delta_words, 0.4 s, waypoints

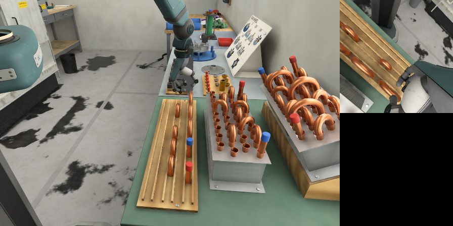R 77 391 798, 59 80 -6, -80 60 8, 14, tips 17 27 107, 18 67 108, 6 44 74. Base. Camera 468, 0 53 85, 100 1 0

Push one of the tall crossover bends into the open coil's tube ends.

R left 6 down 10 away 7 tipaway 0 close 1t500500500i500499500m500500500 B500500500
